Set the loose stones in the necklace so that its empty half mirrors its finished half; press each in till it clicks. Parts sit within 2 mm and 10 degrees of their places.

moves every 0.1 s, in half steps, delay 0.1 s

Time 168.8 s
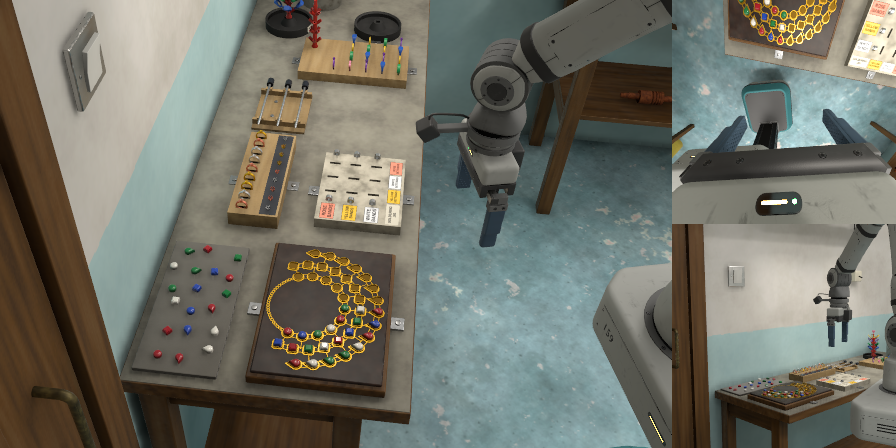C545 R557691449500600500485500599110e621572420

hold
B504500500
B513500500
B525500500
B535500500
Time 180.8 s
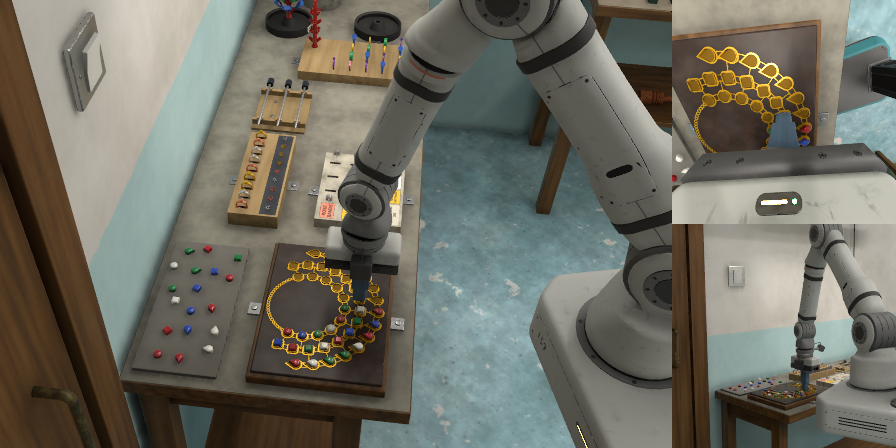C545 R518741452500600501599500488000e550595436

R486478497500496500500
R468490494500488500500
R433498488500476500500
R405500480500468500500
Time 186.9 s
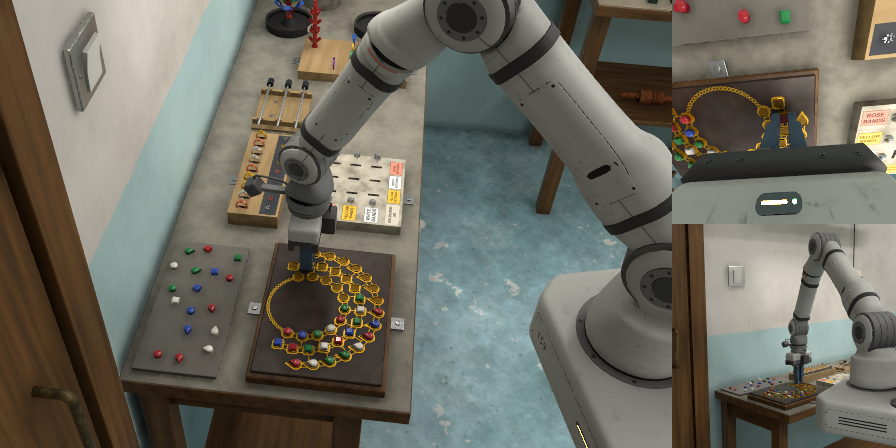C545 R498742470500600501513499599011e543605445

R500518500
hold
hold
R500506500
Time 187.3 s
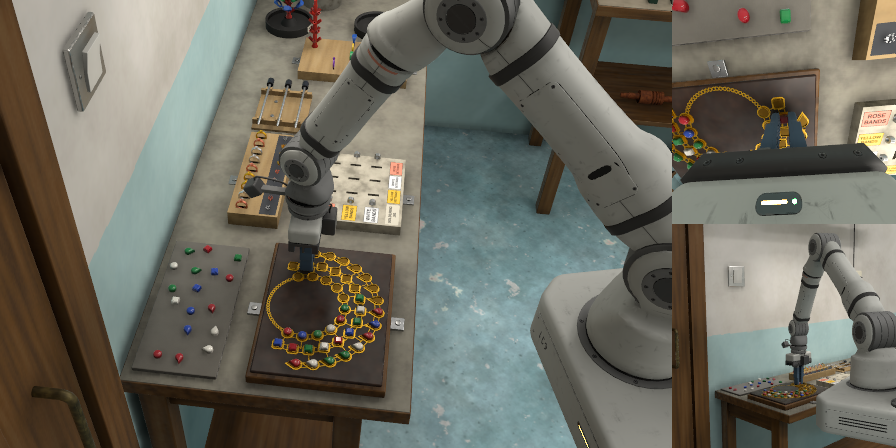C545 R498742470500600500513500599011e543606445

R500498500
R500496500
hold
hold
R500496500500500500510
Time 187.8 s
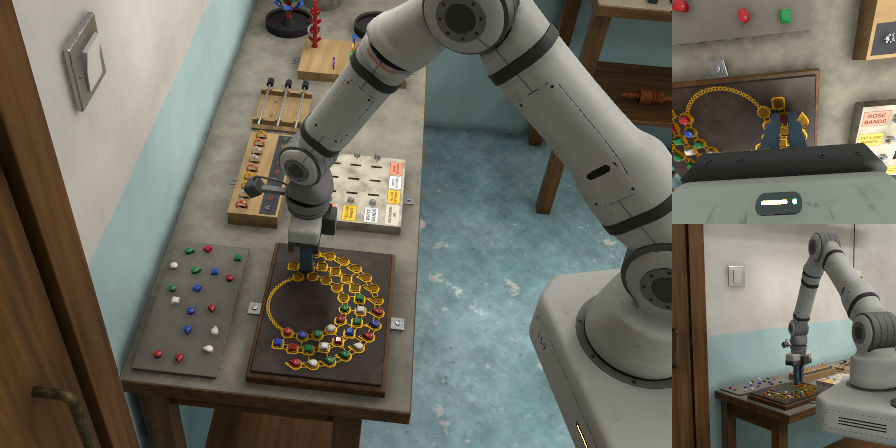C545 R498742470500600500513500599011e543605445

R500496500500500500504
R500490500
R500480500
R494476498
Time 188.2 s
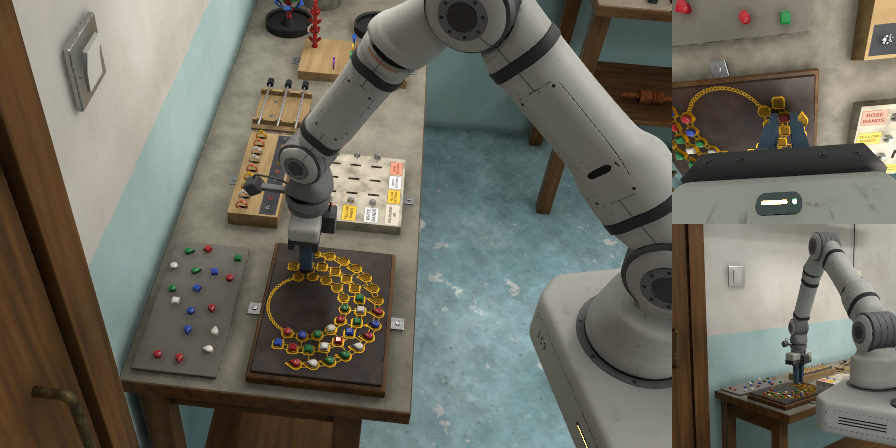C545 R497741470500600500513500599015e543605445

R480480497500496500500
R454490497500492500500
R422498497500486500500
R402502496500482500503
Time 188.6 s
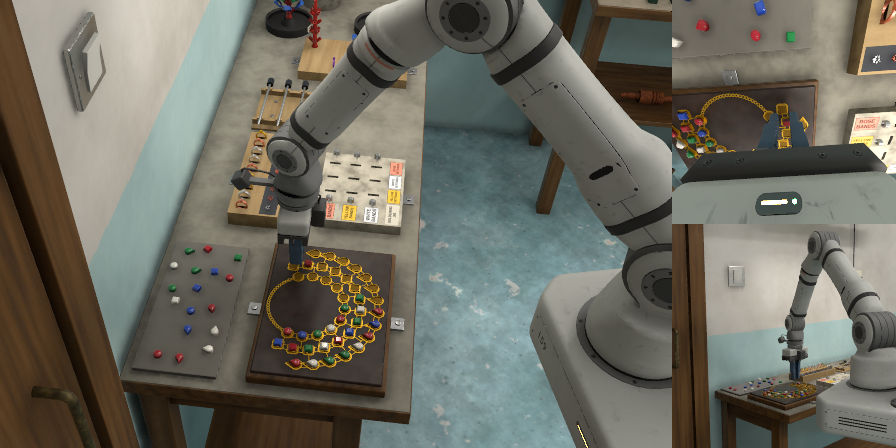C545 R491737470500600500509500600015e543604443

R395506495500480500500
R395512495500480500500
R395520495500482502500
R410526496500484502500
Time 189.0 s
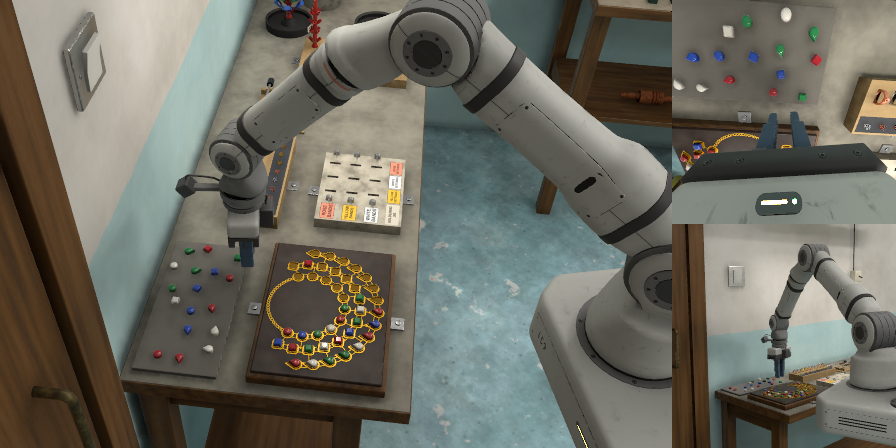C545 R468740469500600500494500600018e531618442

R436528496500488502500
R466522498
hold
hold
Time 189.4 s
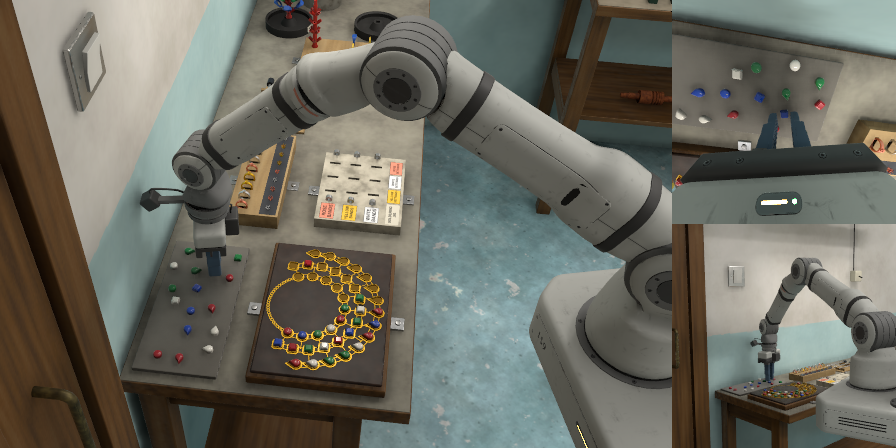C545 R459744469500600500489500599018e526626442

R500500500
hold
hold
R502506500
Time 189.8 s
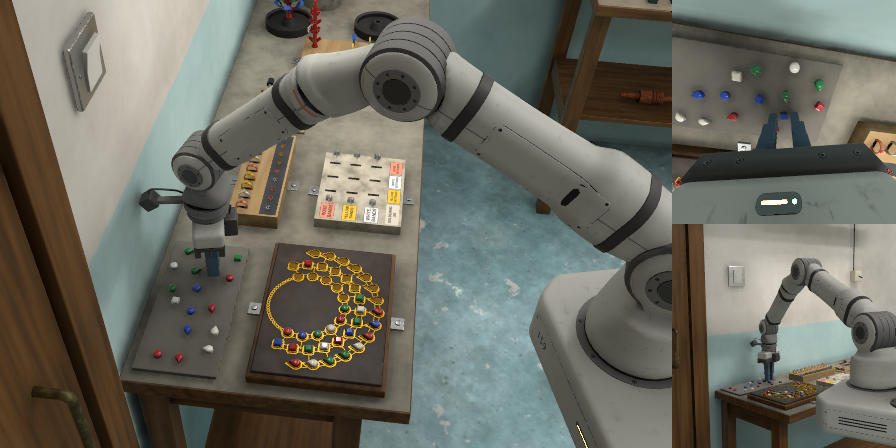C545 R458744469499600500489499599018e526627442

R502514500
R500514500
hold
R500500500
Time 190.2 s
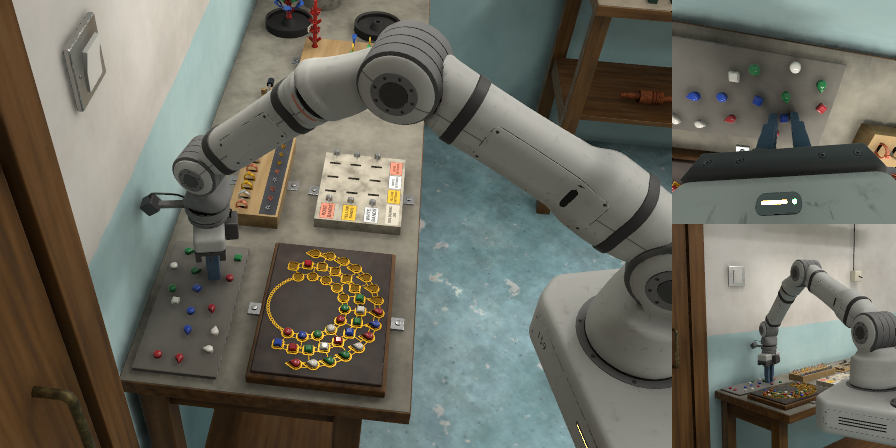C545 R458746469499600500489500599018e526628442

R502500500500500500482
hold
hold
hold
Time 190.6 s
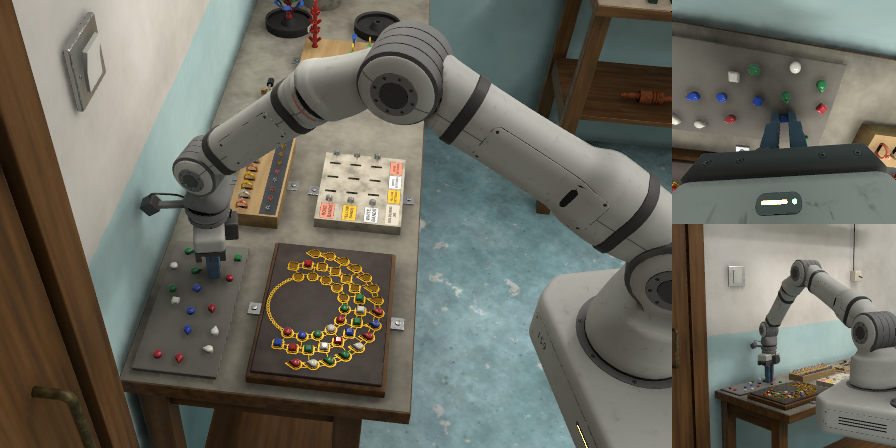C545 R459746469499600500489500599011e526628442

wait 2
R500486500
R502472500
R512464501500502500500
R528468502500506500500
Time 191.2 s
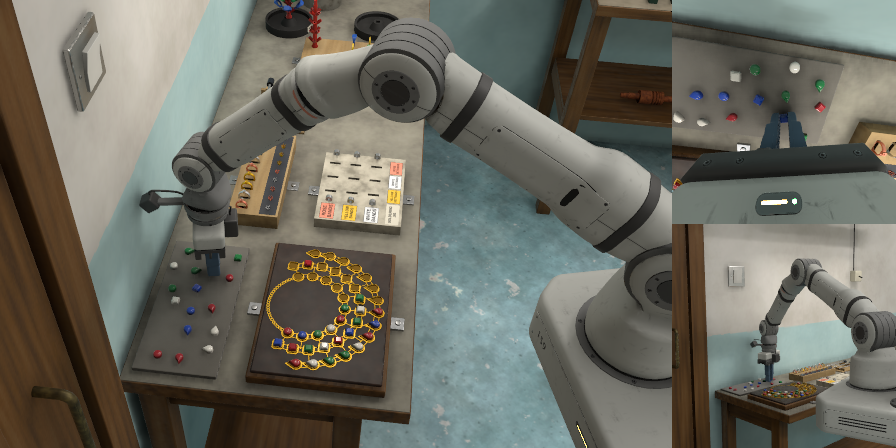C545 R459744469499600500489499599011e526626442

R552472503500510500500
R576476503500516498500
R588484502500518498500
R590492502500518500500
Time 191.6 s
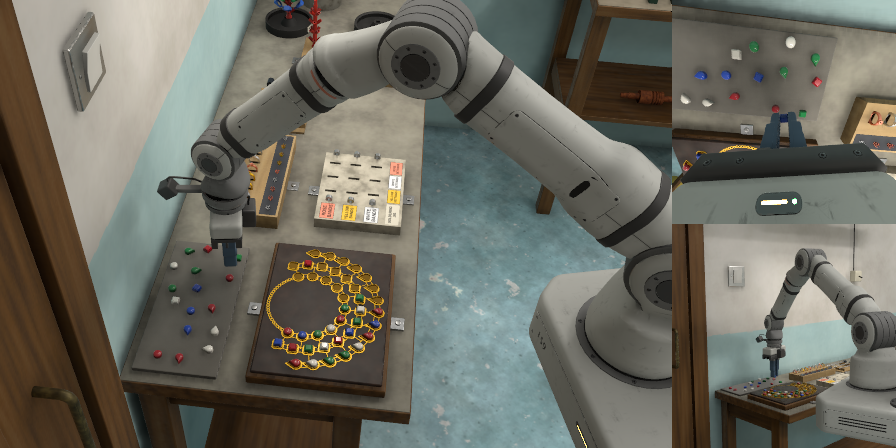C545 R470738469500600501497499600011e534614442

R590500502500518500500
R586502502500518500500
R566506502500514498500
R542512501500510498500
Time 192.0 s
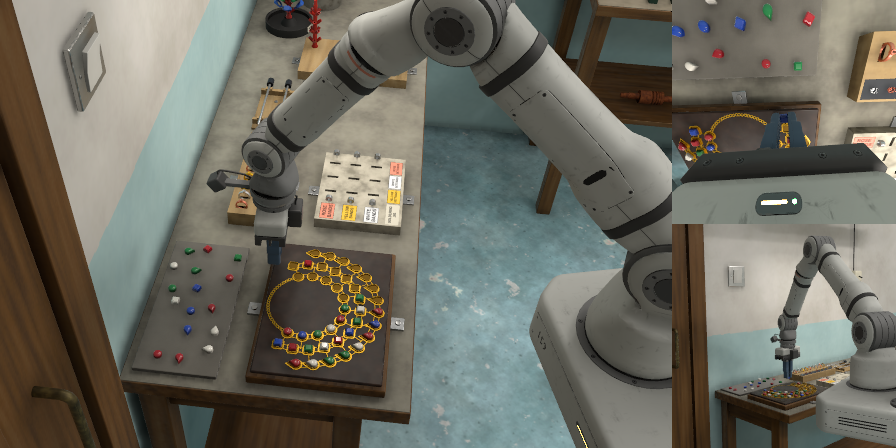C545 R486737469499600501508499600011e540607443

R518510501
hold
hold
hold
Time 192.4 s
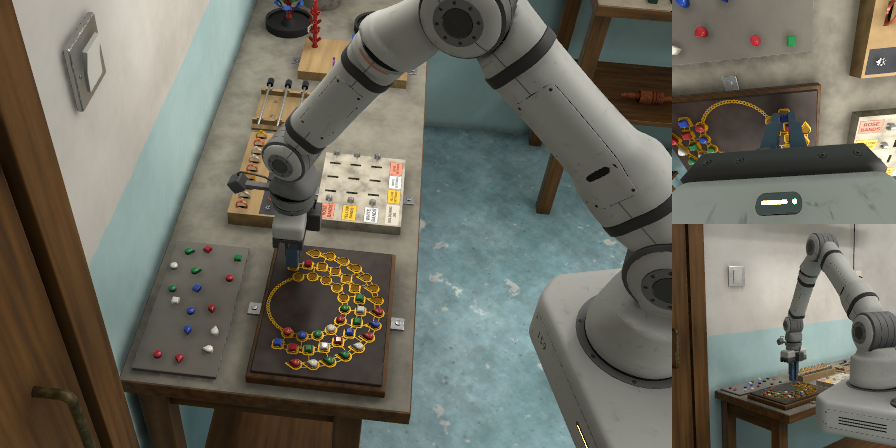C545 R492739469500600501513499599011e542606443

R500500500
R500504500
R500512500
R500518500
R500518500
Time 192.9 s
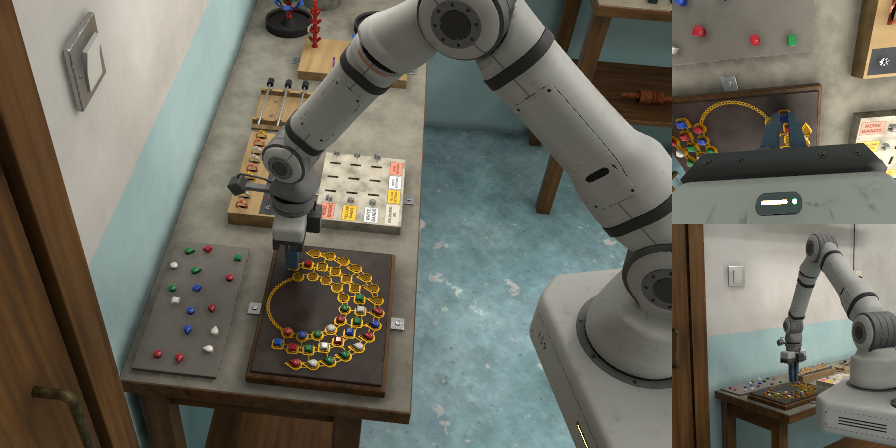C545 R492741469500600501512499599011e541606444

R500514500
R500516500
R500520500
hold
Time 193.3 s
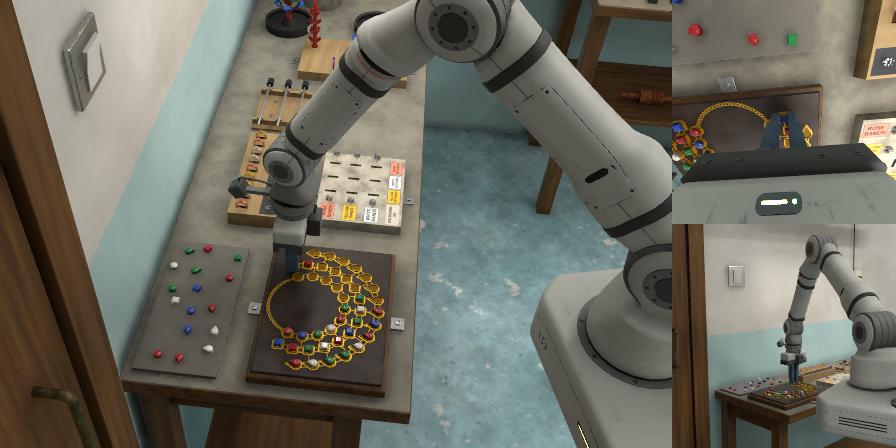C545 R492742469500600501512499599012e540608444

R500512500
R500502500
R500496500
hold
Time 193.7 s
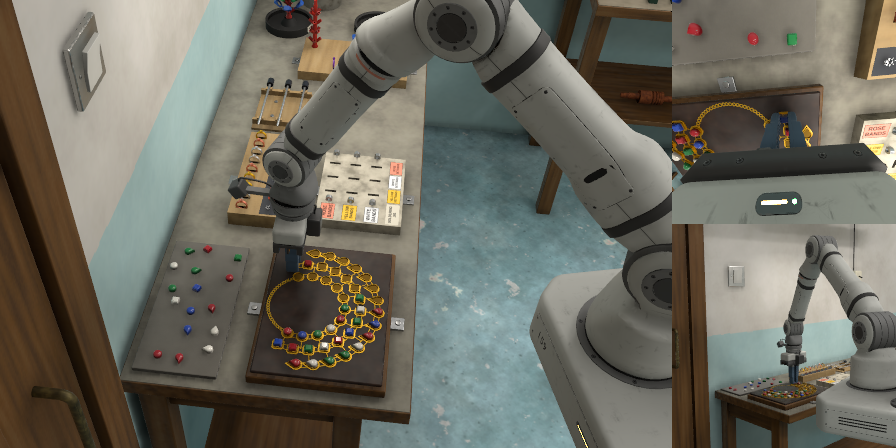C545 R492742469500600500512500599011e541608444

hold
hold
hold
R500502500
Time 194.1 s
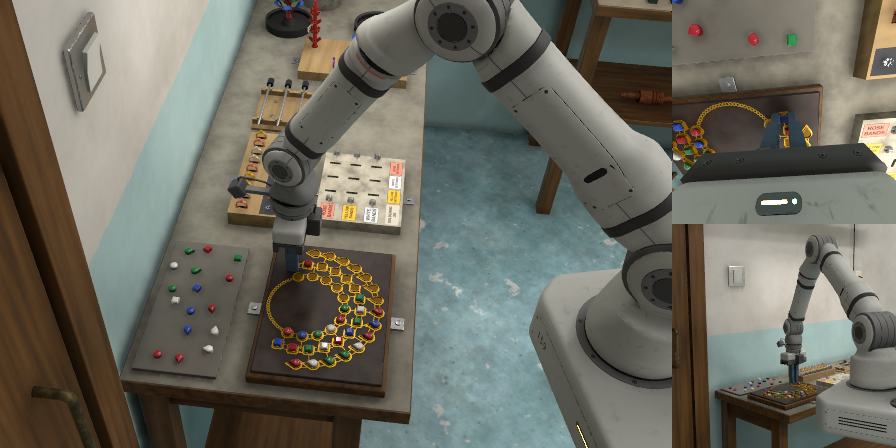C545 R492742469500600501512499599011e541607444

R500504500500500500510
R500504500500500500504
R500502500
R500494500
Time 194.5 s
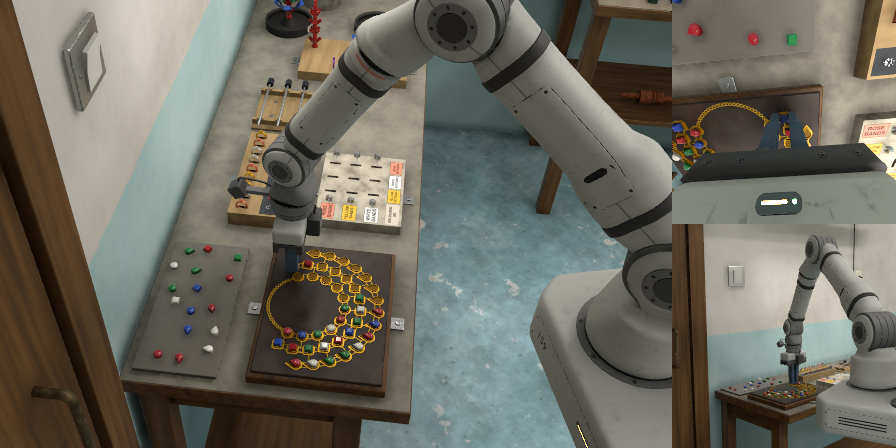C545 R492742469500600501512499599015e540608444

R500484500
R502482500
hold
hold
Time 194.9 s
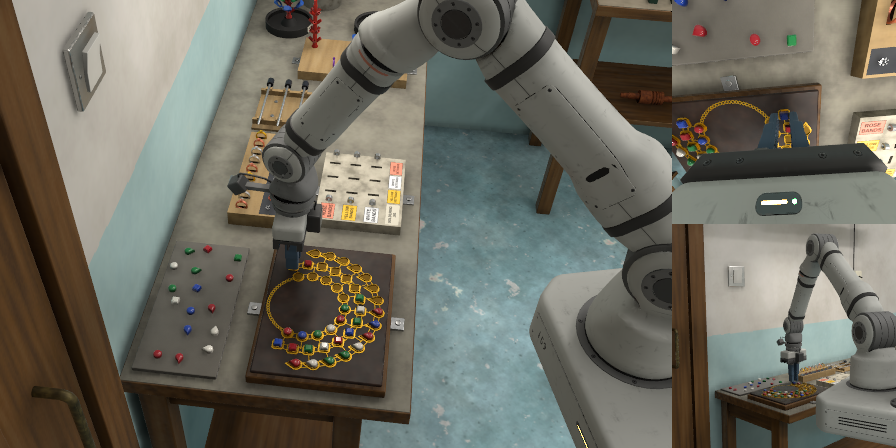C545 R492739469500600501512499599015e541606443

hold
R500500500500500500485
hold
hold
hold
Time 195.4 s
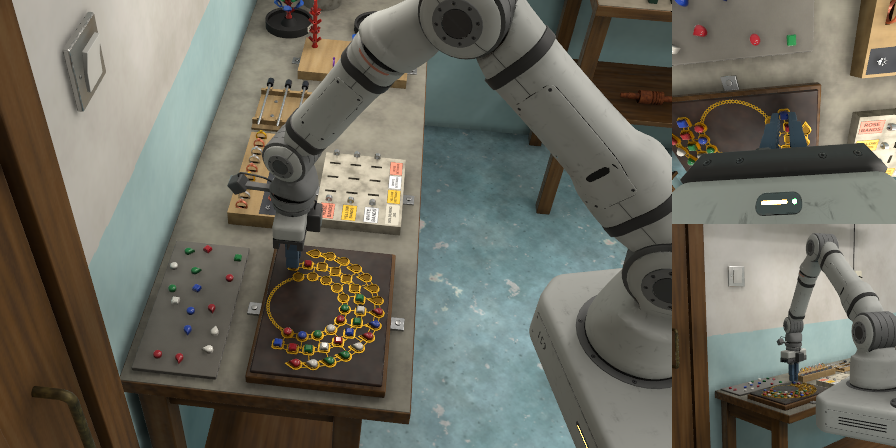C545 R492739469500600501512499599008e542606443

hold
hold
R500502500
R500506500
R500512500
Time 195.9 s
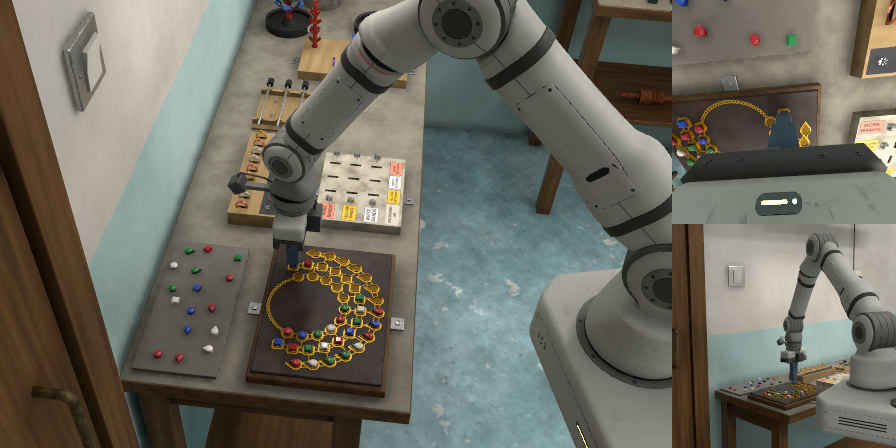C545 R492740469500600501512499599000e541606444

R500516500
R500520500
R500526500
R500530500
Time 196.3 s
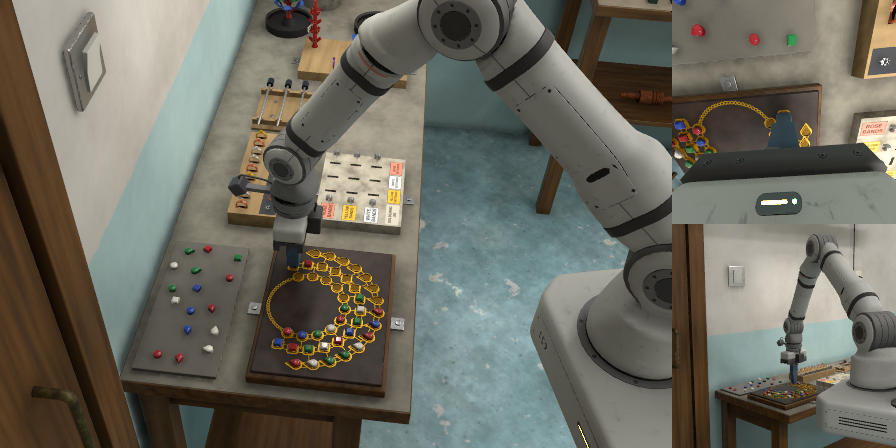C545 R492741469500600501512499599000e541607444

hold
hold
R500514500
R500500500
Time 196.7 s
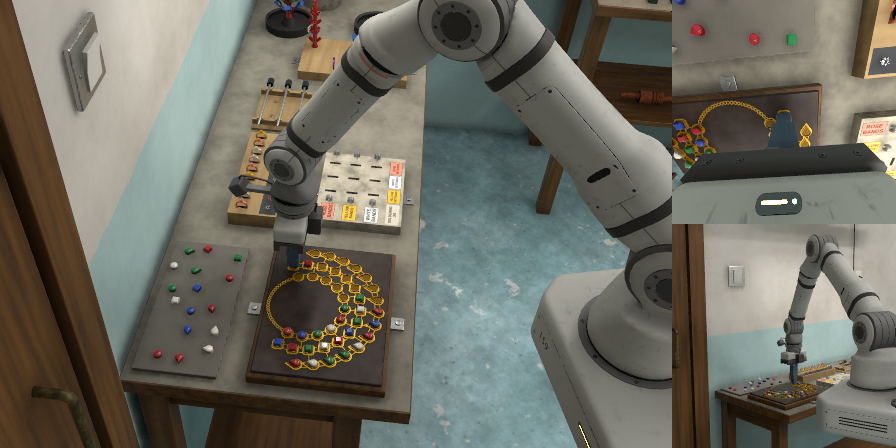C545 R492741469499600501512499599000e541607444

R500488500
R498476500
R488478497
R470490496
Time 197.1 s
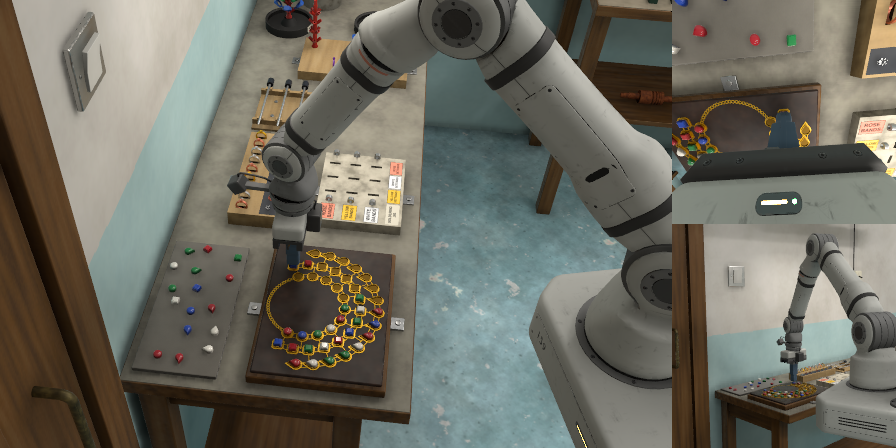C545 R492738469500600501512499599000e542605443

R441504490
R417510487500500500519
R403516484
R405522484
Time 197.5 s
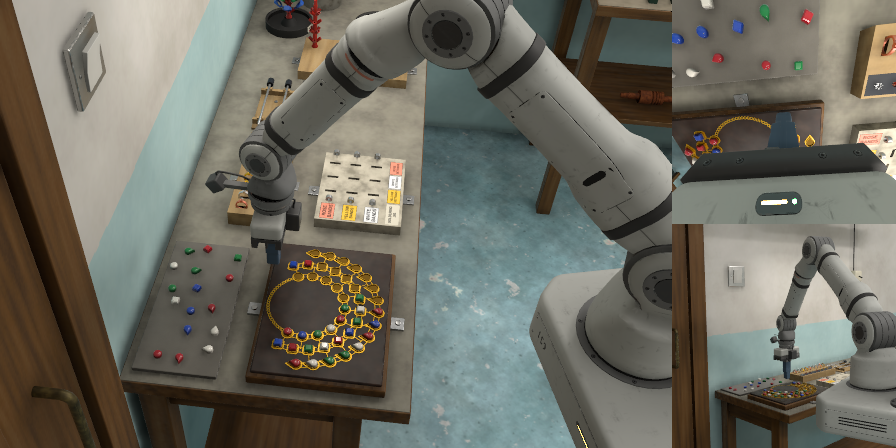C545 R481738468500600501512499599000e538610442

R427526489
R453526493
R480516497
R494506498
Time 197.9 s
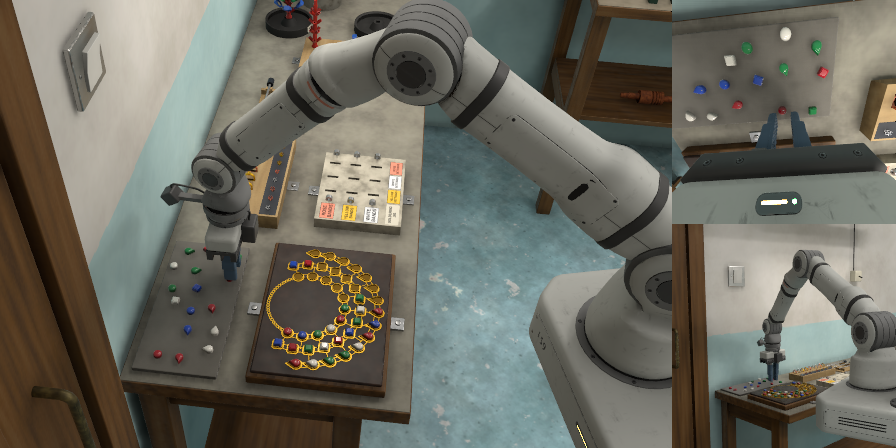C545 R466743466500600501512499599019e529621440

hold
hold
hold
R500508500
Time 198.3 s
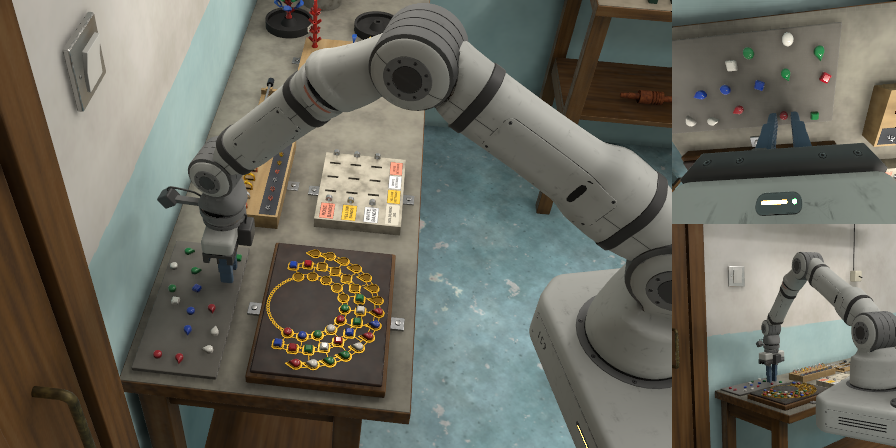C545 R465744466500600501512499599019e529621440

R500514500
R500514500
R500506500
hold
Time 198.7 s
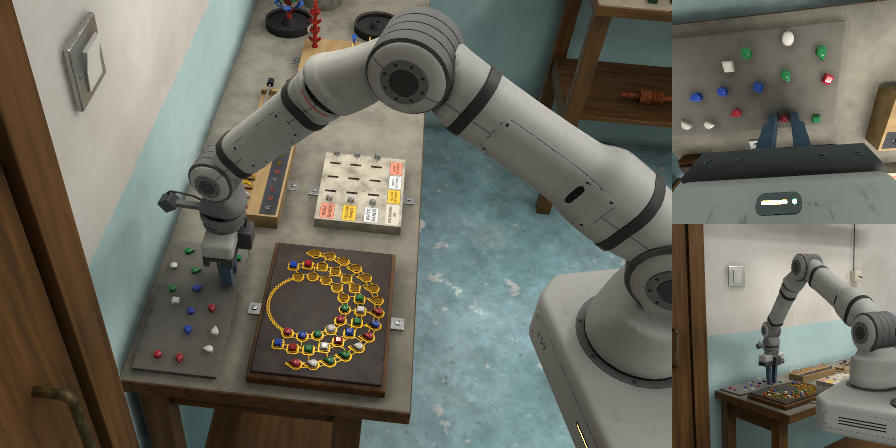C545 R465746466500600501512499599019e528623440

R502500500500500502481
hold
hold
hold
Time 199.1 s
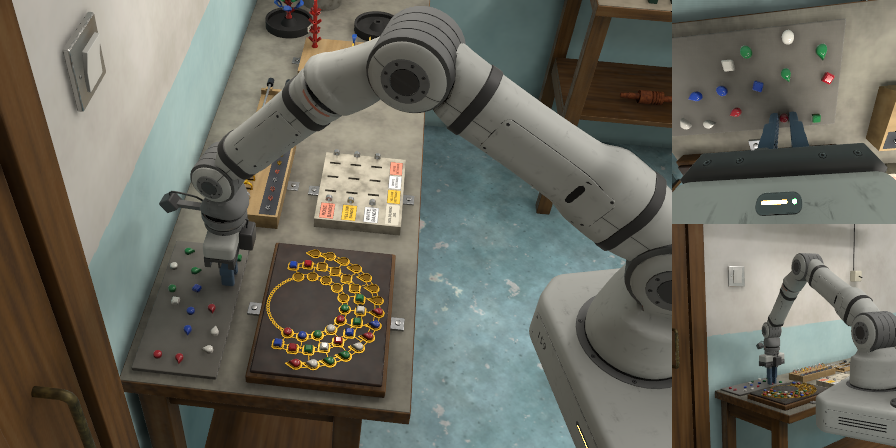C545 R465746466499600501512499599013e528623441

hold
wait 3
R500486500
R502472500
R514464499500506500500
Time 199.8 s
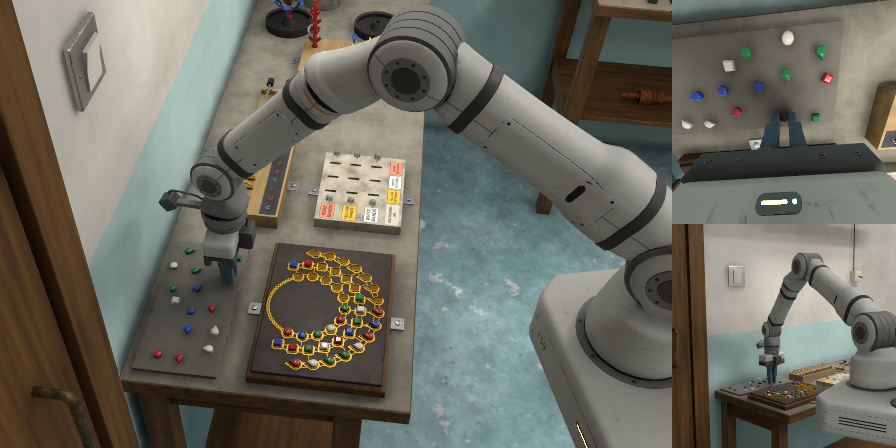C545 R465745466499600501512499599012e528622440

R532468498500516498500
R564472496500534498500
R592478496500548500500
R608486495500556500500
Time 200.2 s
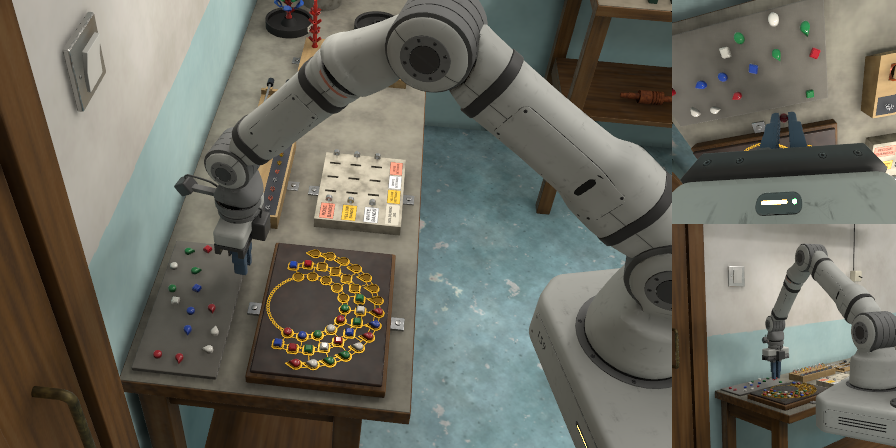C545 R474739465500600501528499596012e533615440

R606494495500554500500
R578506495500542500500
R550510497500526500500
R522510499498512498500
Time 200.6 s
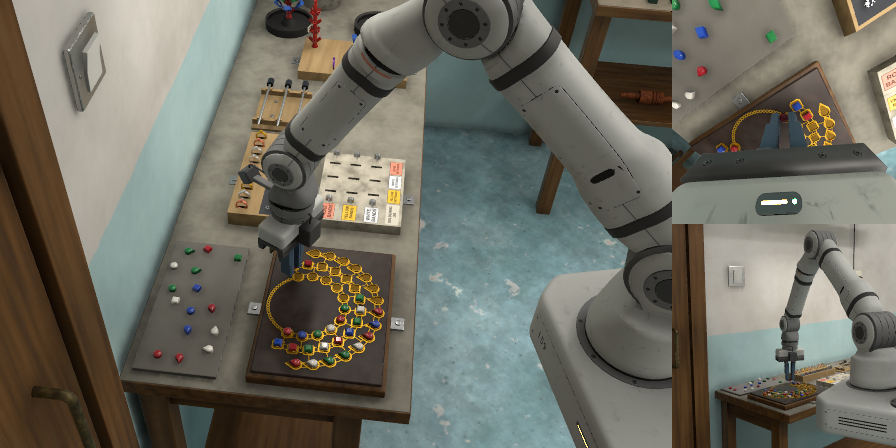C545 R493738464499600501559500581012e542603440

R508504499
hold
hold
hold
R500508500
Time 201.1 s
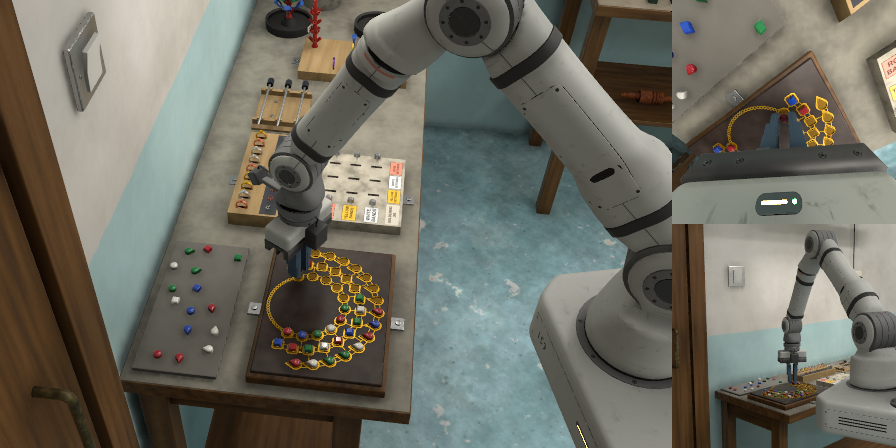C545 R494739463500600500560500580012e543604440

R500516500
R500518500
R498516500
R500514500
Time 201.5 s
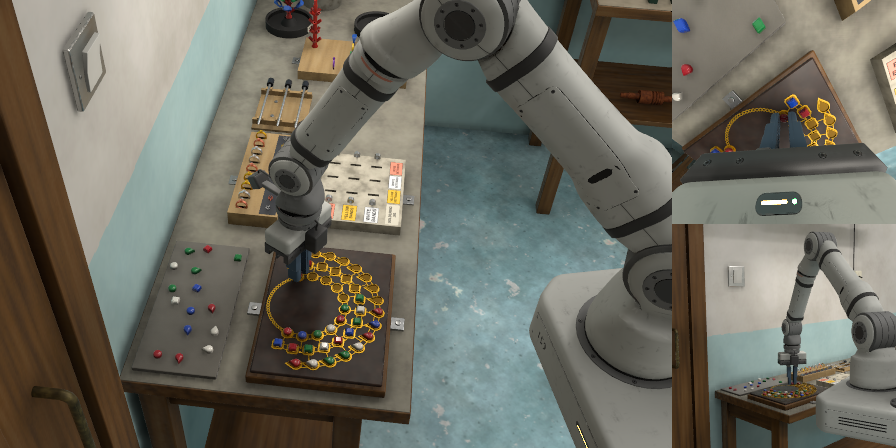C545 R494742463500600500560500580012e541605441

R500518500
hold
R500514500
R500504500
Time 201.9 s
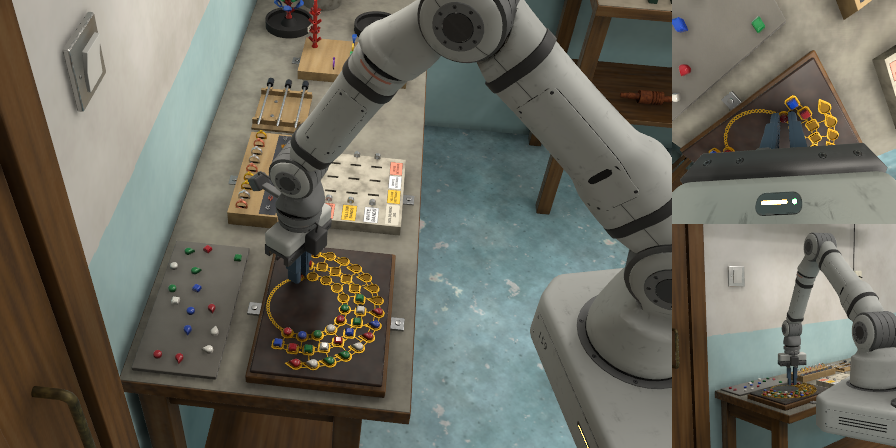C545 R494742463500600500560500580012e541606441

R500496500
R500494500
hold
hold
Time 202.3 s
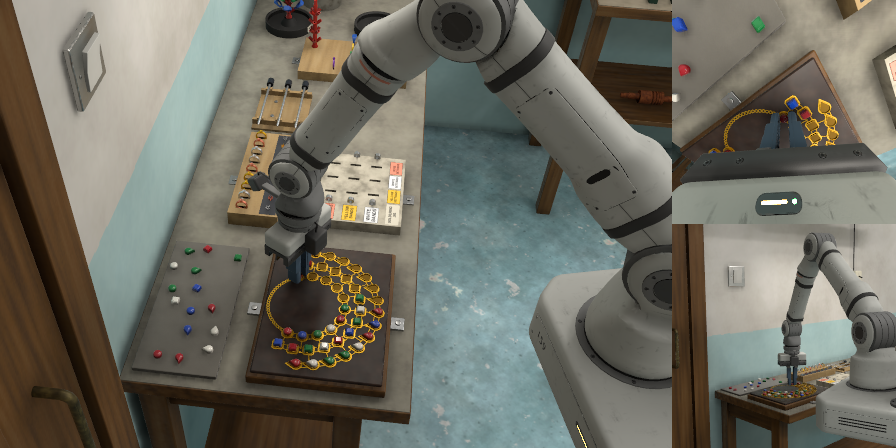C545 R494742463500600500560500580012e541606441

R500494500502500500510
R500494500502500500503
R500488500
R500482500
R494476498
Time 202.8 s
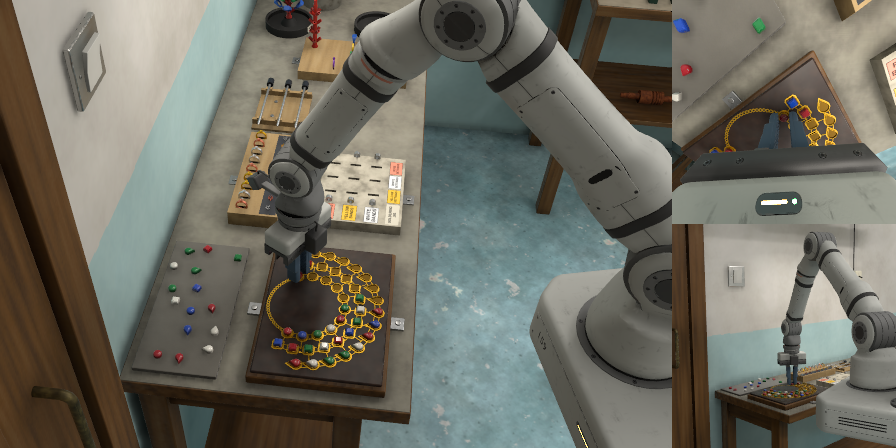C545 R494741463500600501560499580015e541605440

R484482493
R461492484
R434498474
R416500467
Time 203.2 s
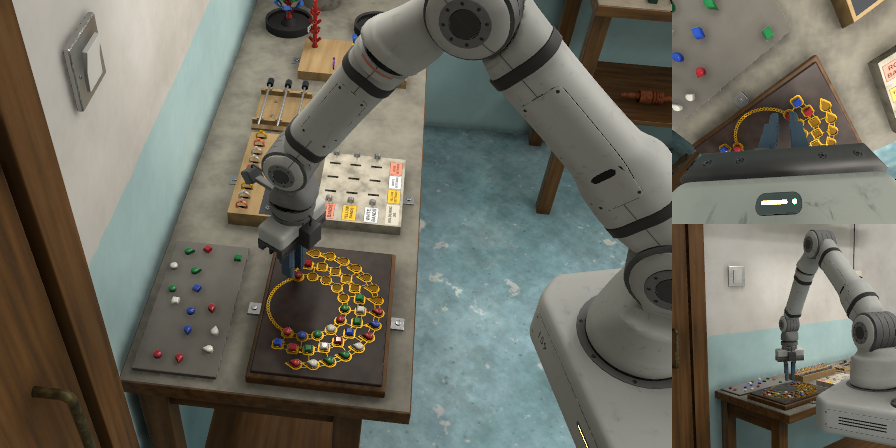C545 R490737462500600501560499580015e541604439

R409500464
R410502466498500502504
R410506466
R410514466
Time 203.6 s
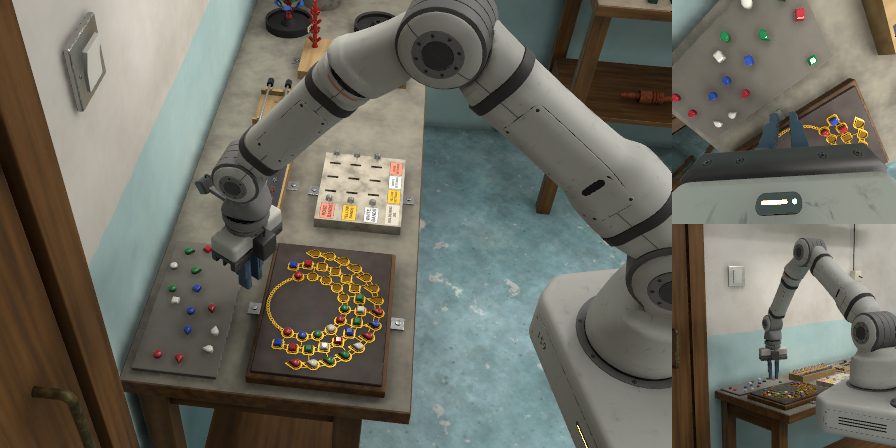C545 R473737456500600501560499580015e534611434

R409522464
R422526471
R447526479
R471518490
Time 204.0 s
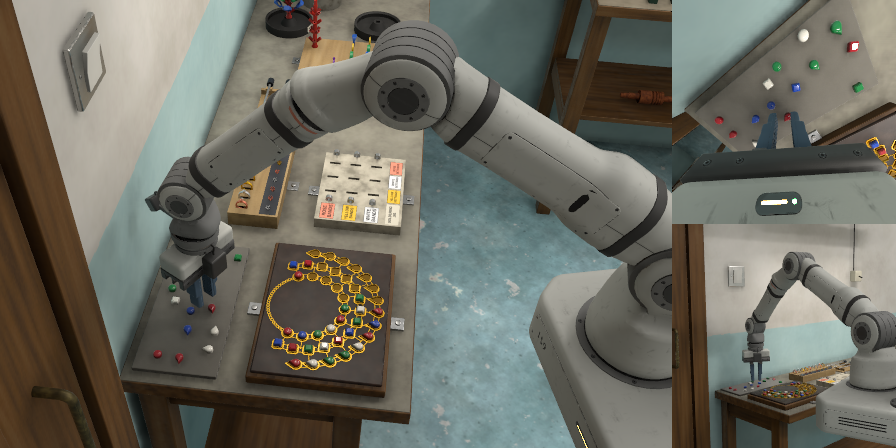C545 R455741449500600501560500580019e525623431

R490508495
R498502498
hold
hold
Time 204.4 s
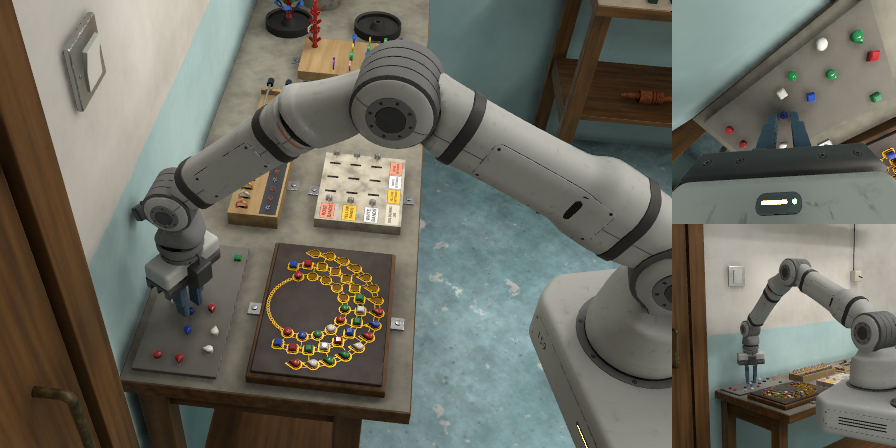C545 R451744448499600500560500580019e522627430

R500508500
R500514500
R500514500
R500506502
hold
